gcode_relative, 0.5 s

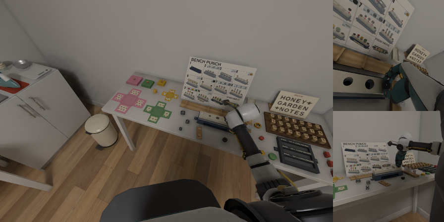R 439 -499 882, 0 0 -100, 61 -79 0, 18, tips 10 29 124, 27 61 125, 7 63 125, -10 43 56, -22 42 51. Base. Camera 69 -18 1517, 63 -10 -77, -17 -99 0

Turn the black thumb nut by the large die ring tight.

G91 G1 X-0.1 Y-0.1 Z-0.2 A0.2 B0.4 C-15.5 S2.8
M100 (thumb) 1.5 0.4 0.4
